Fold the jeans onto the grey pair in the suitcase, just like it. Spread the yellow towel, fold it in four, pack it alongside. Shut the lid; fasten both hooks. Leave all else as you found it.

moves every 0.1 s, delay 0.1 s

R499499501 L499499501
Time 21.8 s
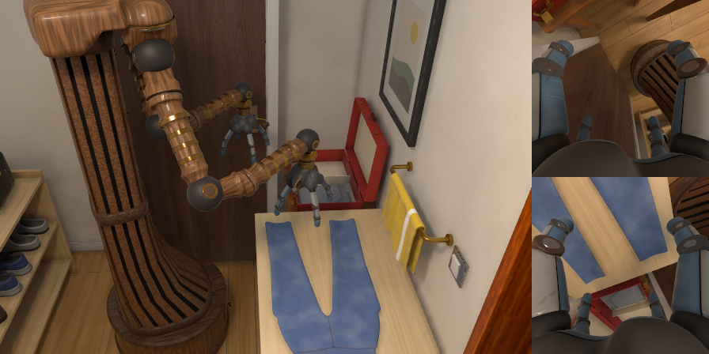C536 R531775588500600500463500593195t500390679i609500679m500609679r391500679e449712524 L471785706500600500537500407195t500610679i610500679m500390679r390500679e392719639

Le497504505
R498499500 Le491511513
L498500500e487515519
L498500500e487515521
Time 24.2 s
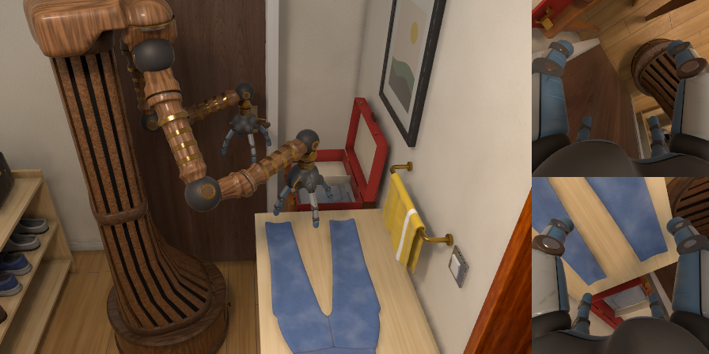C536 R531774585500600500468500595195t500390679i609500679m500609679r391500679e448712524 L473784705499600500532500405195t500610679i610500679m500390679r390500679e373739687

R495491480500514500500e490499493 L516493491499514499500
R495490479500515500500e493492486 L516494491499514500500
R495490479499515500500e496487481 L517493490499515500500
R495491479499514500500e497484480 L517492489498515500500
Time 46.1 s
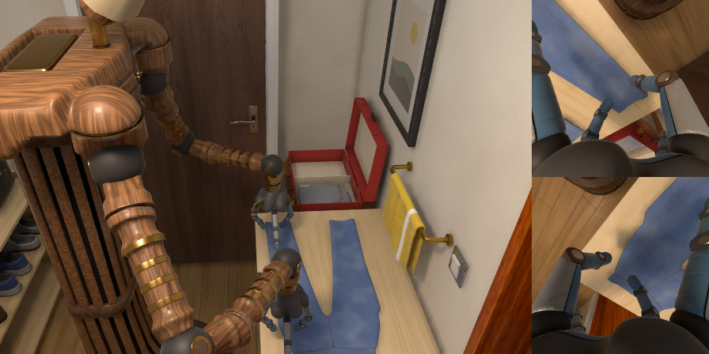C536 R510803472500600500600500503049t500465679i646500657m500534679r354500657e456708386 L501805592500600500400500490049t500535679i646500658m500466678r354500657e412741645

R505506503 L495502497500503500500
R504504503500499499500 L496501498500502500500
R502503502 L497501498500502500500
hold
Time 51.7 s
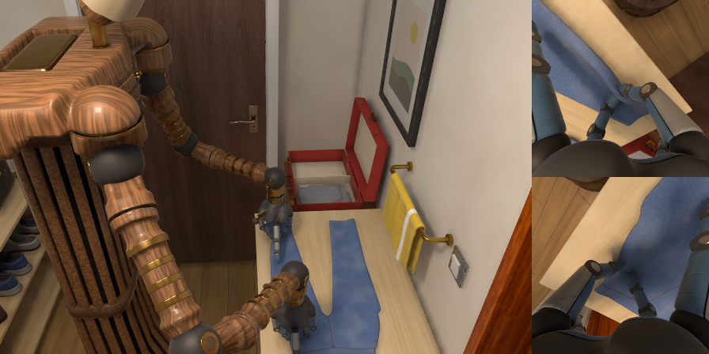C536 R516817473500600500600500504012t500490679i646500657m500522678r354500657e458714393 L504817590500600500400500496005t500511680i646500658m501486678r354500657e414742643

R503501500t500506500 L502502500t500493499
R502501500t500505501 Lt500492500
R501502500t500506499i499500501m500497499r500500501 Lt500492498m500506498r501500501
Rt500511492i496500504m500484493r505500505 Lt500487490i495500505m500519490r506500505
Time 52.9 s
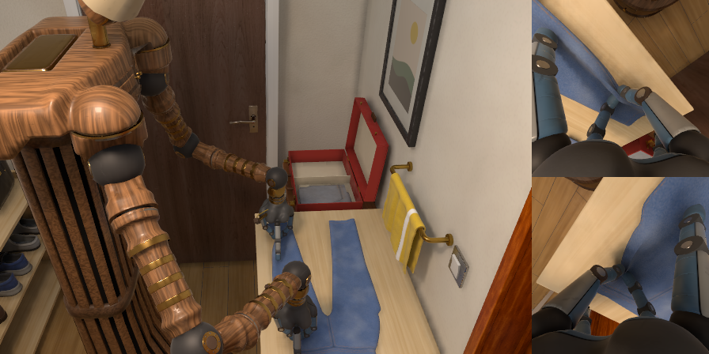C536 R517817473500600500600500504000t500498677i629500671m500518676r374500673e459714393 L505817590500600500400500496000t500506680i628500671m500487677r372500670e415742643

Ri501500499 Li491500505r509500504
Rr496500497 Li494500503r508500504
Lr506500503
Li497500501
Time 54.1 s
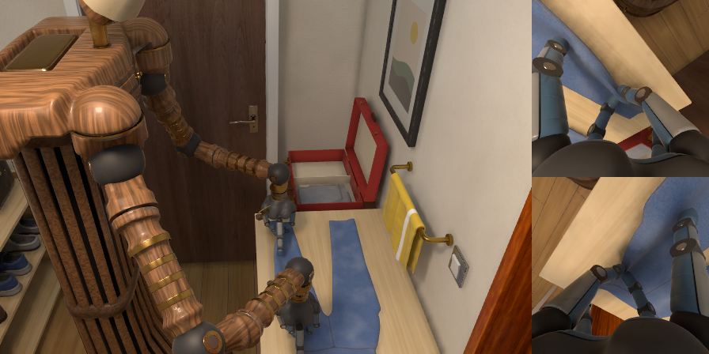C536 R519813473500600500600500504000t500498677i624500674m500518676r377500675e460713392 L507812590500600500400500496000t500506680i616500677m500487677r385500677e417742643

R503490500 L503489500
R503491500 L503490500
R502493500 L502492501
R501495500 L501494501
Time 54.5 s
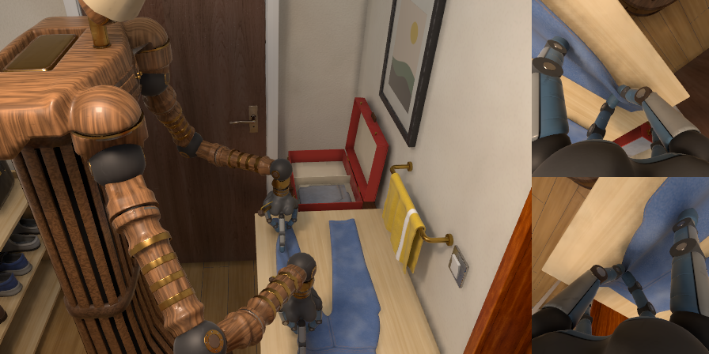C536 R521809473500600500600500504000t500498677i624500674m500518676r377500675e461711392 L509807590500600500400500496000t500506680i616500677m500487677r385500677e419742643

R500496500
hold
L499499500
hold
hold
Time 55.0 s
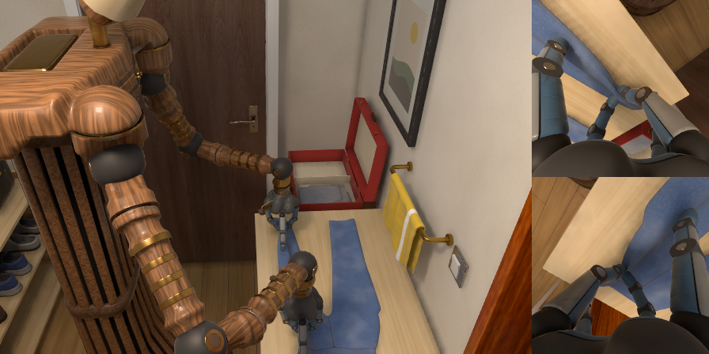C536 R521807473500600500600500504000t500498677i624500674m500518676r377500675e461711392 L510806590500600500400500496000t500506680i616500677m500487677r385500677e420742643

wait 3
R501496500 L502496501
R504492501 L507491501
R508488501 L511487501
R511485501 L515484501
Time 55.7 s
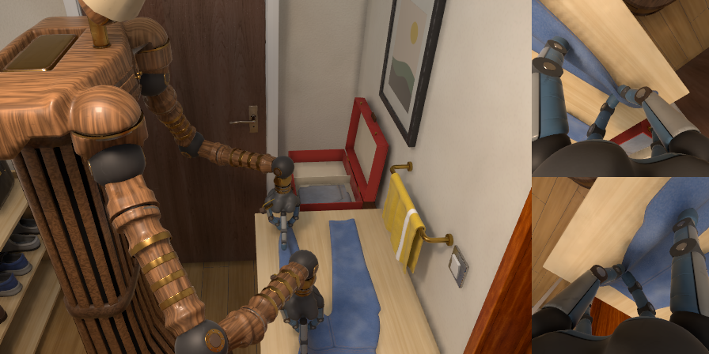C536 R522806473500600500600500504000t500498677i624500674m500518676r377500675e462710392 L511804590500600500400500496000t500506680i616500677m500487677r385500677e421741642

R513484501e513491502 L517483501
R514485501 L518483501
R514487501 L519485501
R515487501 L520486501
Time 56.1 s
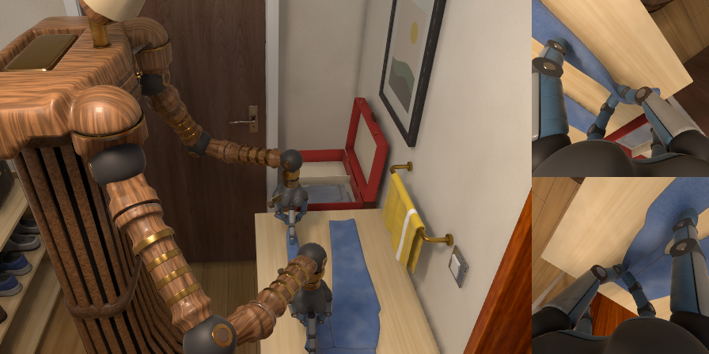C536 R528800474500600500600500505000t500498677i624500674m500518676r377500675e467707392 L519797591499600500400499496000t500506680i616500677m500487677r385500677e429740642

R516488501 L520488501
R516489501 L520489501
R517490501 L521490502
R518491501 L522491502
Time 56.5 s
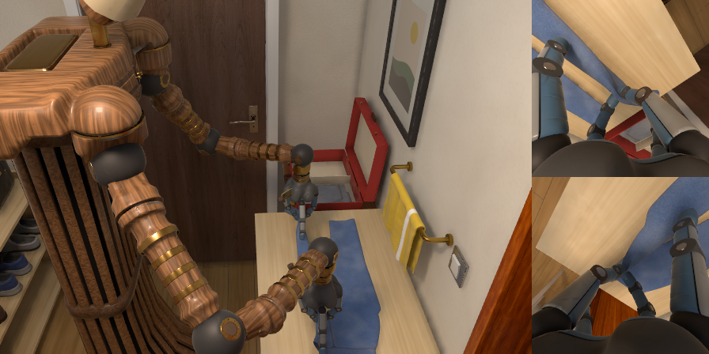C536 R536795474500600500600500504000t500498677i624500674m500518676r377500675e471705394 L529792591499600500400499496000t500506680i616500677m500487677r385500677e439737641

R519492501e515493507 L522492501
R519493501e515492507 L522492501
R518493501 L520494501
R515495501 L518495502
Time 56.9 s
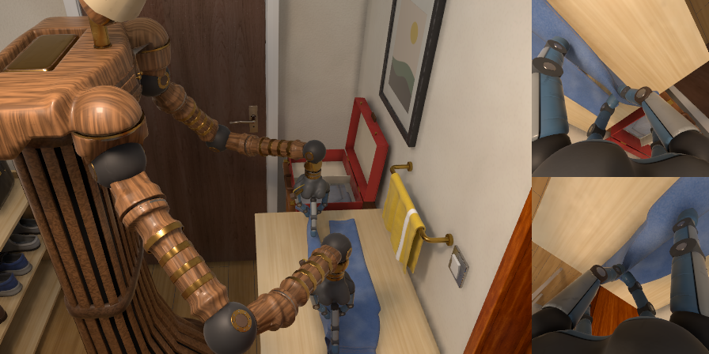C536 R545791474500600500600500504000t500498677i624500674m500518676r377500675e477702397 L539789591499600500400499496000t500506680i616500677m500487677r385500677e449733641

R511496500 L513496501
R507497500 L508497501
R503498500 L503498501
L500499500
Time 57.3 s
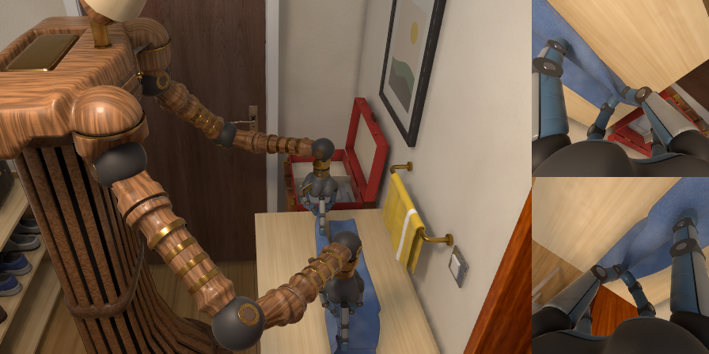C536 R550790474500600500600500504000t500498677i624500674m500518676r377500675e480701399 L546787592499600500400499496000t500506680i616500677m500487677r385500677e454730641

hold
hold
hold
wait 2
R502501500500500501500 L502502501
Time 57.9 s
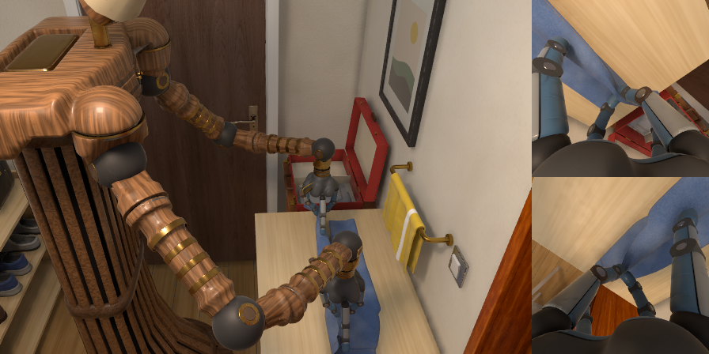C536 R551790474500600500600500504000t500498677i624500674m500517676r377500675e480701399 L546787592500600500400500496000t500506680i616500677m500487677r385500677e454730641

R505504500500500502500 L506505501500499501500
R509506501500500504500 L510508501500499503500
R512508501500500505500 L513510501500500504500e522489496
R513509501500501504500 L515511501500500503500e522488495
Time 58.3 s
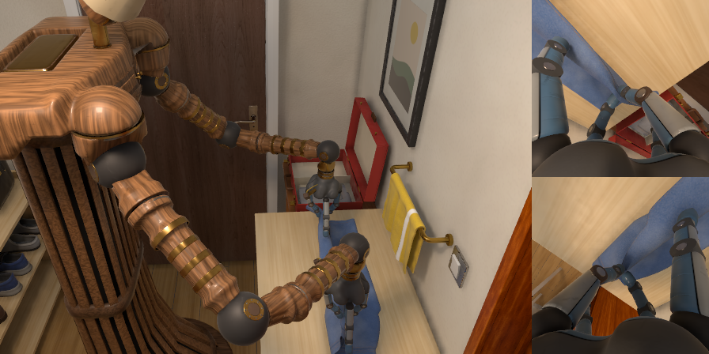C536 R554792475495600500600505504000t500498677i624500674m500517676r377500675e483701402 L550791592496600500400496495000t500506680i616500677m500487677r385500677e458729639

R513509501500500504500 L515511501500500503500
R513508501500500504500 L513510501500500503500
R512508501499500504500 L513510502500500503500
R512507500499500504500 L512509501500500502500
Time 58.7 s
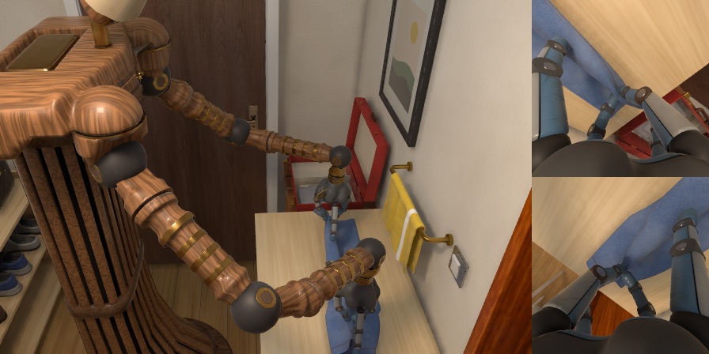C536 R560797475488599500599512504000t500498677i624500674m500517676r377500675e489701409 L556796592490600500401490495000t500507680i616500677m500487677r385500677e467724636

R511506500500500503500 L511508501500500502500
R507505500500500502500 L508506501
R504502500500500501500e509497511 L505504500500500501500
R501500500
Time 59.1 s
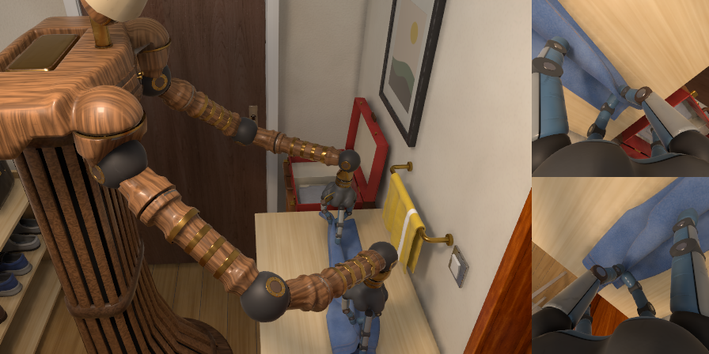C536 R564800475483598500598517504000t500498678i624500674m500517676r377500675e494701417 L561800593487599500401487495000t500507680i616500677m500487677r385500677e473721633

hold
hold
L499499501
hold
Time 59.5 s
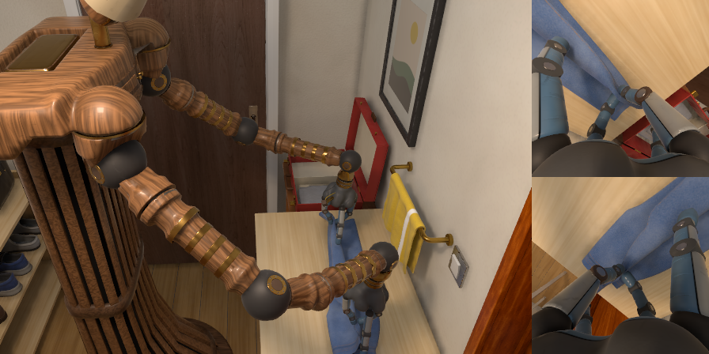C536 R565800475483599500598517504000t500498678i624500674m500517676r377500675e495700417 L561800593486599500401486495000t500507680i616500677m500487677r385500677e474721632

hold
hold
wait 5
R502501500500500501500 L502501500
R505504500500500502500 L505503500500500501500
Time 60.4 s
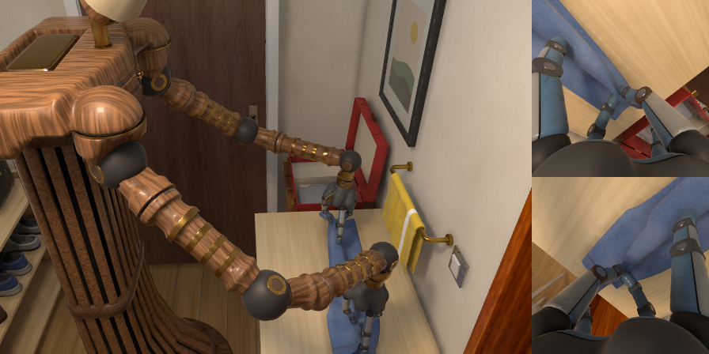C536 R565800475483599500598517504000t500498678i624500674m500517676r377500675e495700417 L561800593486599500401486495000t500507680i616500677m500487677r385500677e474721632

R507507501499500503500 L509506501
R510508500499500504500 L513509501500500501500
R511509501499500504500 L513510501500500502500
R510509501499500503500 L513508501
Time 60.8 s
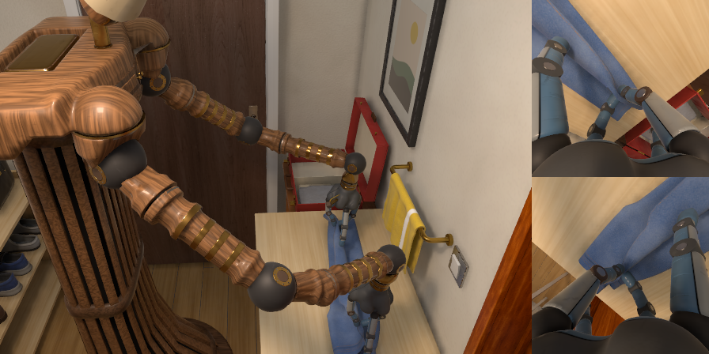C536 R568803475478598499597522504000t500498678i624500674m500517676r377500675e499700424 L566803593484599500401484495000t500507680i616500677m500487677r385500677e479718628

R510509500500500503500 L513508501499500501500
R510509500500500503500 L512508500499500501500
R510508500499500502500 L511507500500500501500
R508507500499500502500 L510507501
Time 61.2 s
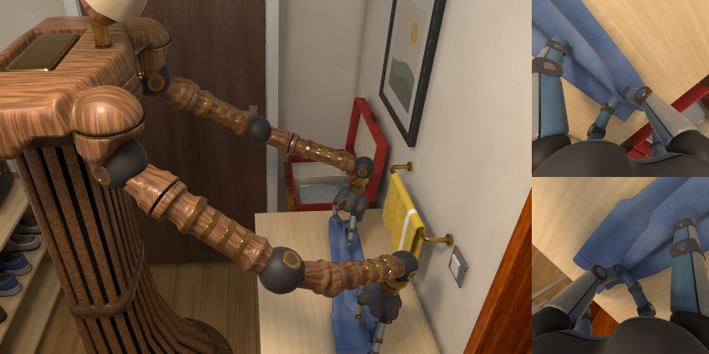C536 R573808475472596499596528504000t500498678i624500674m500517676r377500675e504700437 L572808593481598499402481495000t500507680i616500677m500487677r385500677e487713621

R505504500 L507504501500500500500
R502502501499500501500 L504501500500500500500
R500500500 L500500500
hold
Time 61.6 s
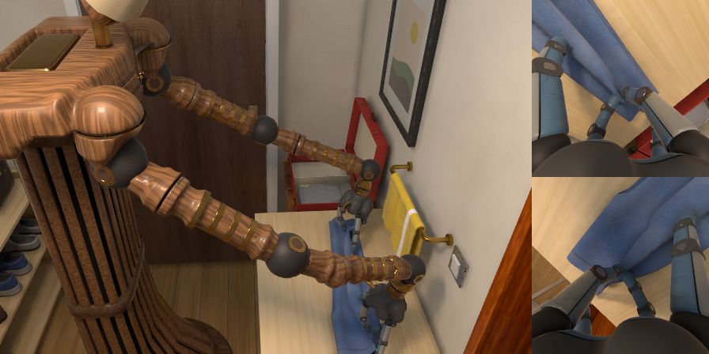C536 R577811476469595499595531504000t500498678i624500674m500517676r377500675e507700449 L576810593480598499402479495000t500507680i616500677m500488677r385500677e492709615

hold
hold
hold
hold
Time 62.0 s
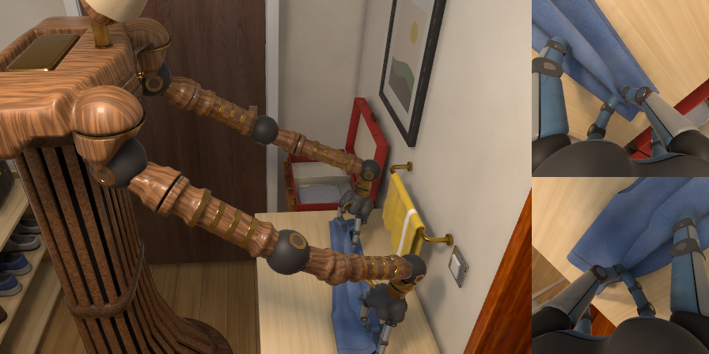C536 R577811476469595498595531504000t500498678i624500674m500517676r377500675e507699449 L576811593480598499402480495000t500507680i616500677m500488677r385500677e492709614

R497498500
R496498500
hold
hold
hold
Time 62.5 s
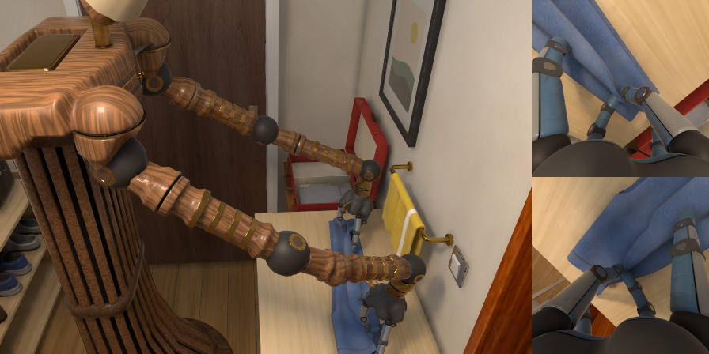C536 R577811476469595498595531503000t500498678i624500674m500517676r377500675e507700448 L576811593480598499402480495000t500507680i616500677m500488677r385500677e492709614

R496499500 L494500499
R495500500 L491501499
L492501499
hold
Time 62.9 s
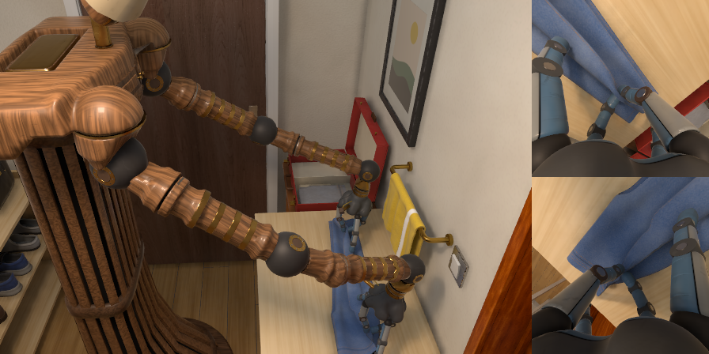C536 R576811476469595498595531504000t500498678i624500674m500517676r377500675e507700448 L575811593480598499402480495000t500507680i616500677m500488677r385500677e490711616

hold
hold
hold
Rt500519486r491500494 Lt500476483m500528480
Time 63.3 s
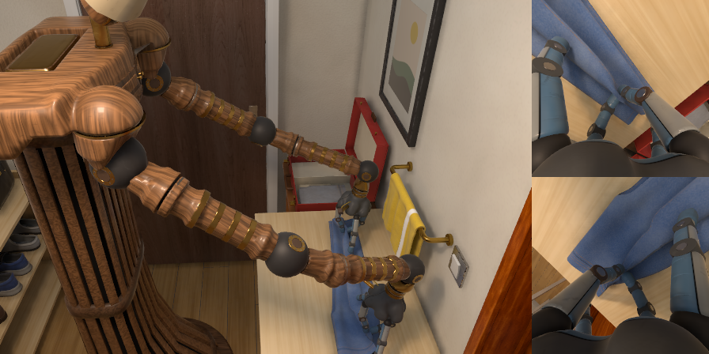C536 R576811476469595498595531504000t500498678i624500674m500517676r377500675e507700448 L574811593480598499402480495000t500507680i616500677m500488677r385500677e490711616

R498497500t500508492m500485490 L499498501t500488490i508500496m500517488r492500496
Rt500486500i512500491m500503499r484500489 Lt500510497i517500491m500495497r481500489
R499497500t500474502i521500484m500517503r479500484 L500497500t500525499i523500487m500479502r477500486
R500497500t500470502i520500485m500521505 L500497500t500526501i522500485m500475504r481500487
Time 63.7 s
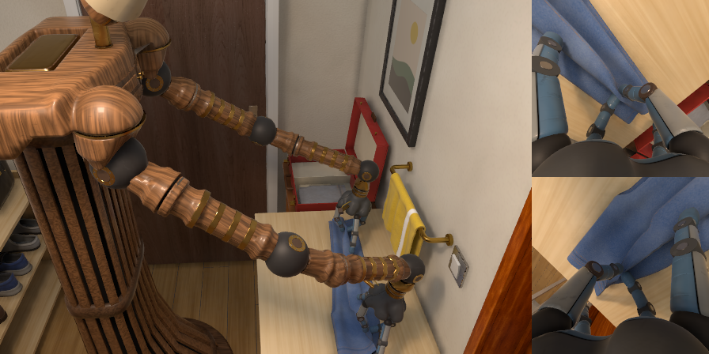C536 R576811476469595498595531503006t500491676i627500672m500516674r368500669e507700448 L574811593480598499402480495005t500512677i627500671m500487674r372500671e490711616

R500496500t500481501m500516504r491500492 L500497501t500519501i514500489r487500490
Rt500491500i508500493m500506501r496500497 L499497500t500507500i508500493m500492501r492500493
R498497500i505500496r498500498 L499497500t500501500m500499500r495500496
R499496500 L500497500
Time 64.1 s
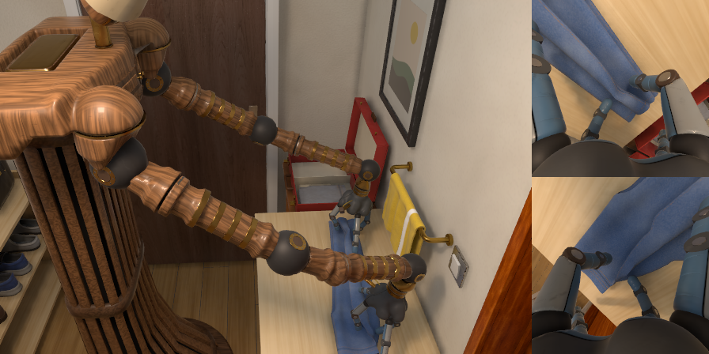C536 R577810476469595498595531503050t500466679i643500660m500535679r356500659e507699449 L575810593480598499402480495051t500535678i645500658m500465679r356500659e491710616

L500497500
R499497500 L500497500
R499497500 L499497500
R499496500 L499497500
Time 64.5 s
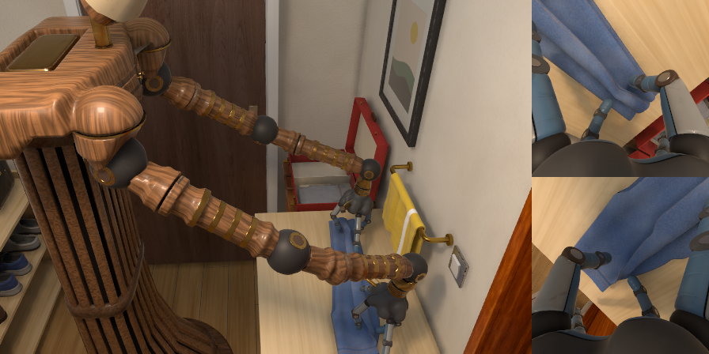C536 R578810475469595498595531504050t500465679i646500658m500535678r354500657e507699449 L576810593480598499402480495050t500535679i646500657m500465679r354500657e491710615

L499497500
R498497500 L500498500
L499498500
R498498500
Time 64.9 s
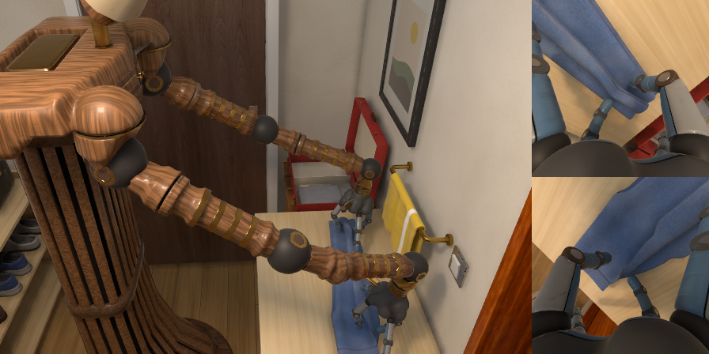C536 R578809476469595498595531504050t500465679i646500658m500535678r354500657e508699449 L577809593480598499402480495050t500535679i646500657m500465679r354500657e492709615

hold
hold
hold
hold
hold
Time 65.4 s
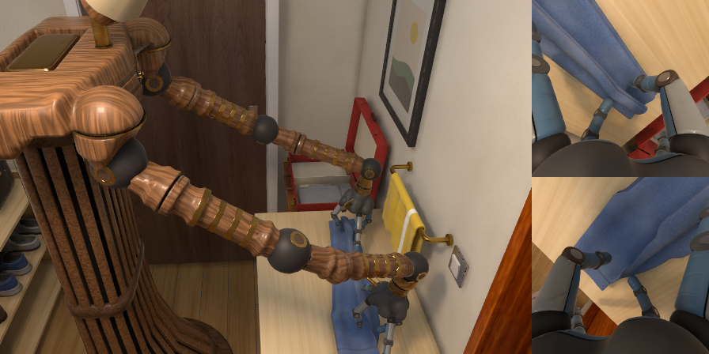C536 R578809476469595498595531504050t500465679i646500658m500535678r354500657e508698449 L577809593480598499402480495050t500535679i646500657m500465679r354500657e492709615

hold
hold
hold
hold
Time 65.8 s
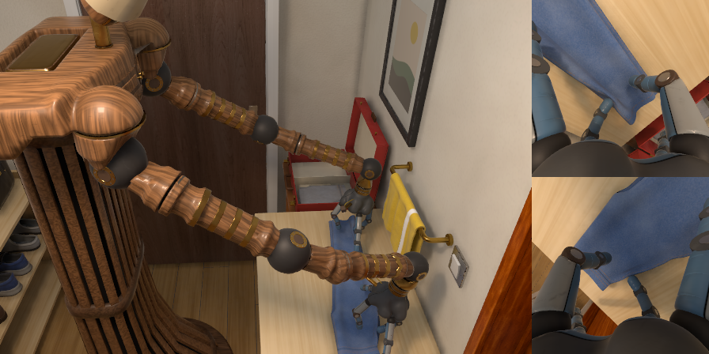C536 R578809476469595498595531503050t500465679i646500658m500535678r354500657e508698449 L577809593480598499402480495050t500535679i646500657m500465679r354500657e492709615

hold
hold
hold
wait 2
R504495500501499497500 L504496500500500498500
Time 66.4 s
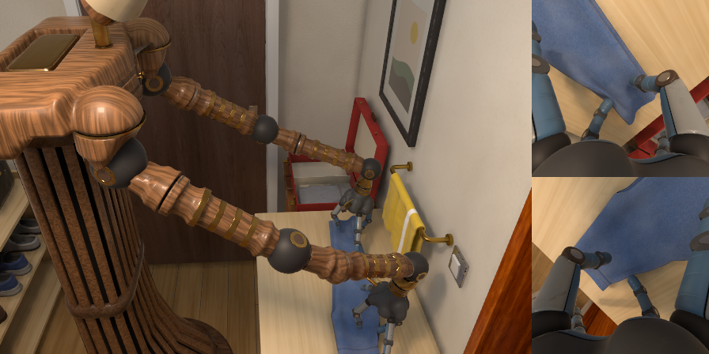C536 R578809476469595498595531503050t500465679i646500658m500535678r354500657e508698449 L577809593480598499402480495050t500535679i646500657m500465679r354500657e492709615

R510492500501499493500 L510492500501500495500
R512486499501500489500e498494475 L513486501501501492500e501495507
R510481498501499486500 L511481501500501490500
R502474497502496488500 L503475500500504491500
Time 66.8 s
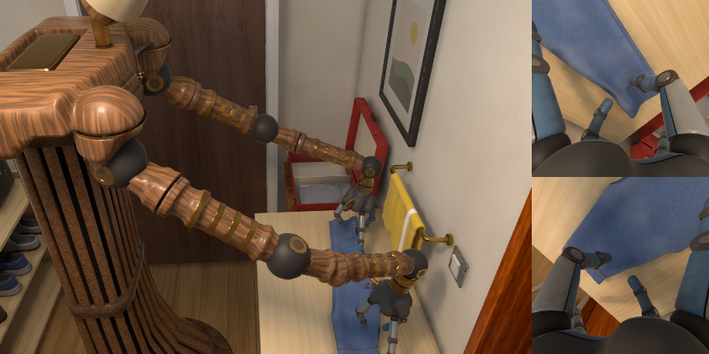C536 R583806476478598499597522504050t500465679i646500658m500535678r354500657e507697442 L581806593487599500401487496050t500535679i646500657m500465679r354500657e491709617

R493471496502492490500 L493472500500508494500
R489469493502490491500 L488470500500510496500
R486471492501490493500e487490465 L486472500499511497500
R487478491501488496500 L487478500499512498500
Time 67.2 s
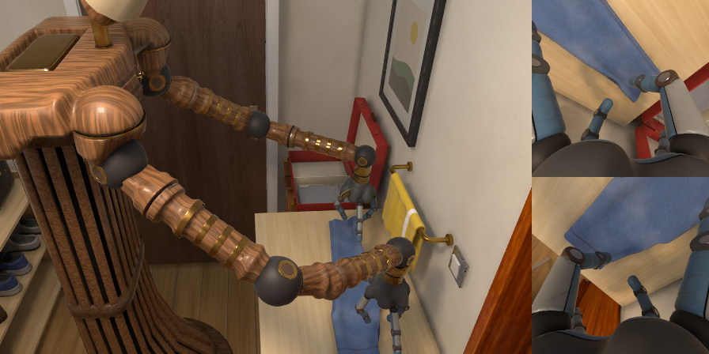C536 R582794474495600500599505515050t500465679i646500658m500535678r354500657e500695420 L581794593497600501400497506049t500535679i646500657m500465679r354500657e484712629

R489485492501486498500 L488485502500513499500e496496512
R491488492501486500500 L489489503500514500500
R490490491500486501500 L489489505500515501500
R489491491500485501500 L488490507500515501500
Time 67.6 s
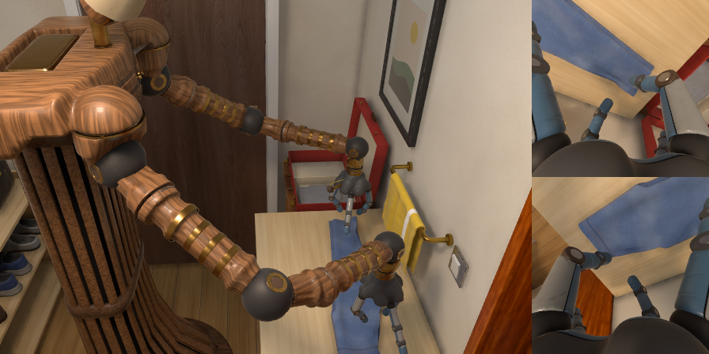C536 R578786470501600500594499535050t500465679i646500657m500535678r354500657e495691409 L576787594501600501403501526049t500535679i646500657m500465679r354500657e479712636

R490491492500485500500 L488491508500515501500
R490491492500485500500e499492492 L489492509500515501500
R490493492500485500500e499491492 L490493509499515500500
R491494492500486501500 L491494510499515500500
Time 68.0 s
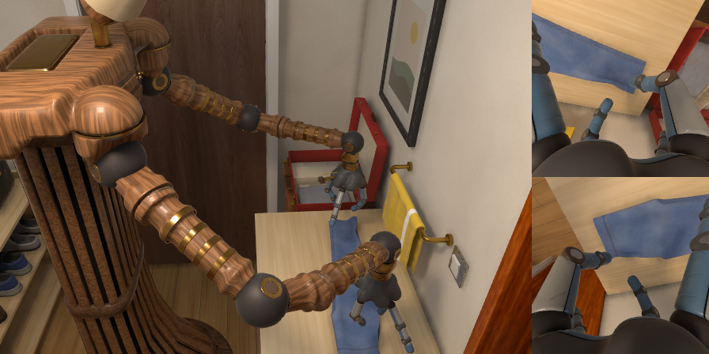C536 R573783466501600500583499556050t500465679i646500657m500535678r354500657e492688403 L571783597500600501412500548049t500535679i646500657m500465679r354500657e476711642

R492494492500486501500 L492495510500515500500
R493496493500485500500 L494496509500514501500
R493497494500485500500 L496497509500514501500e503491506
R493497495500485500500 L497499508500515500500e503491506
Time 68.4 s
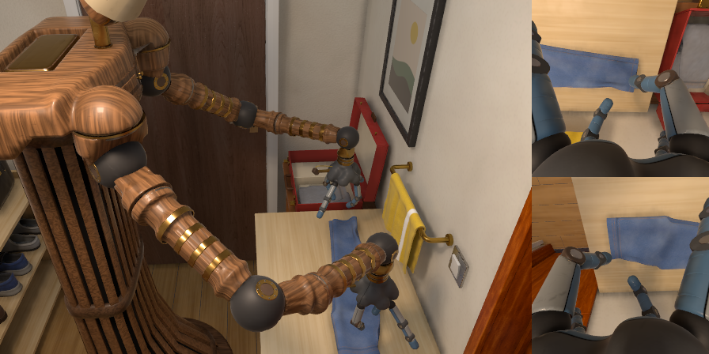C536 R570781463500600500568500573050t500465679i646500657m500535678r354500657e490685399 L568781601500600500426500567049t500535679i646500657m500465679r354500657e474710647

R493497495500485500500 L498499507500515500500e503493504
R493497495500486500500 L498499507500515500500e503493503
R494497495500486500500 L499500506500515500500e503493503
R494498495500485501500 L499500506500514500500
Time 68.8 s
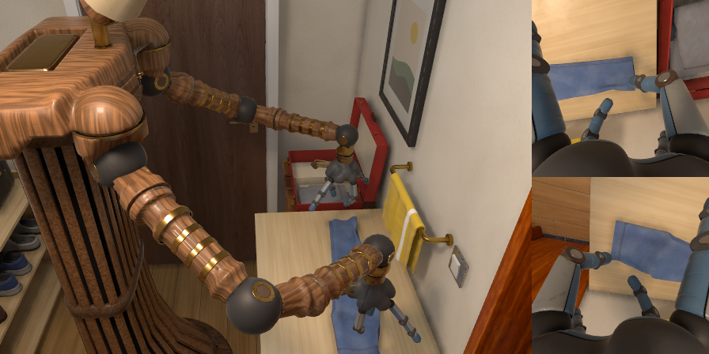C536 R568780460500600500549500587050t500465679i646500657m500535678r354500657e488683396 L568781605500600500444500583049t500535679i646500657m500465679r354500657e473707650

R494499495500485501500 L499501506500514500500
R495498496500485500500 L500501506500515500500
R495498496500485500500 L500501506500515500500
R495498497500486500500e502494499 L501502506500514500500
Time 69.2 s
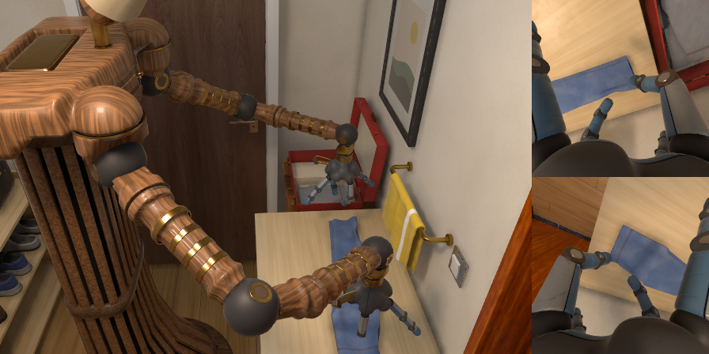C536 R566780458500600500527500596050t500465679i646500657m500535678r354500657e487681394 L568782607500600500464500593049t500535679i646500657m500465679r354500657e473705652

R495498497500486500500e503493500 L501504505500514500500
R496498497500486500500 L502504505500514500500
R497499498500488500500 L502503504500512499500
R497499499500492500500 L501502503500509499500
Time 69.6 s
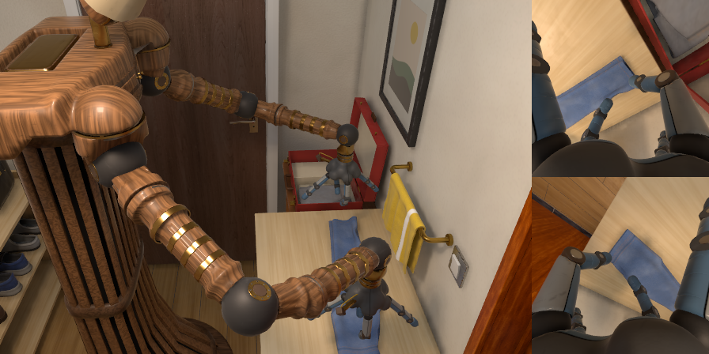C536 R564779457500600500505500600050t500465679i646500657m500535678r354500657e487678392 L569783610499600500486499599049t500535679i646500657m500465679r354500657e474703653

R498499499500494500500 L500502503500506500500
hold
hold
L499499500
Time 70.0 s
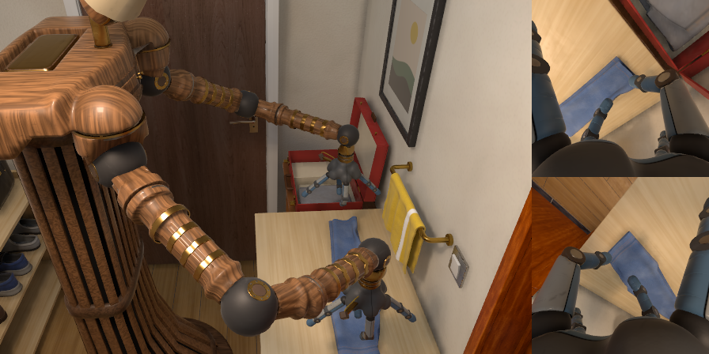C536 R564779456500600500495500600050t500465679i646500657m500535678r354500657e487678392 L570784611500600500496500600049t500535679i646500657m500465679r354500657e475702653

hold
L499499500
hold
hold
R499499501
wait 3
L500505500t500505500m500495500
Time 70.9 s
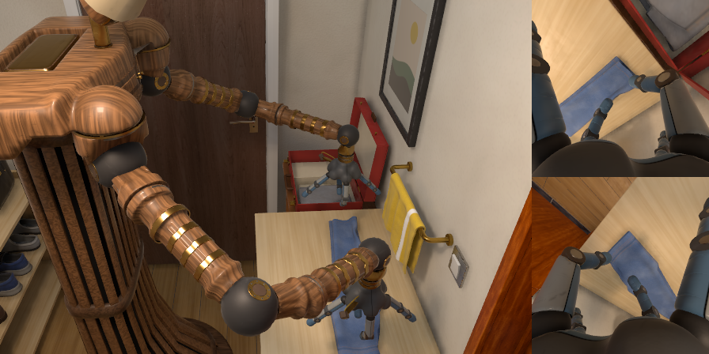C536 R564779456499600500495500600050t500465679i646500657m500535678r354500657e487678392 L570784610500600500496500600049t500535679i646500657m500465679r354500657e475702653

L501512500499500499500
L501520499498500499500
L502525499498500500500e505506489
L503528498498500500500e506506487
